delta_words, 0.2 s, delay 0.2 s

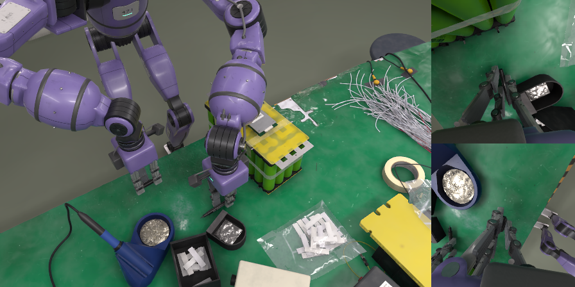R -229 894 573, 3 100 -4, -57 6 82, 11. L -13 928 532, 0 100 1, 57 0 -82, 9. Camera 954, -4 79 61, 100 5 0

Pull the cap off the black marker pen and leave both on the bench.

R left 6 down 36 away 3 tipaway 2 tipleft 2 close 4 L down 7 away 1 tipaway 0 close 9
